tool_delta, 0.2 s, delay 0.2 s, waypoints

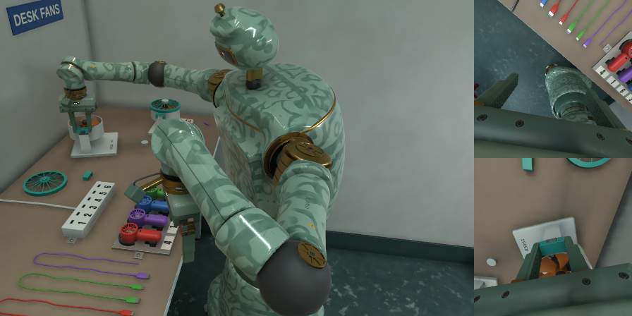R -508 593 1129, 0 100 0, -97 0 -24, 38. L -79 502 529, 0 100 0, -35 0 94, 110. Base. Camera 707, 3 51 86, 100 -7 0

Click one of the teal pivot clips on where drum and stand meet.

R500500519500501500491 L500500500 B500500500
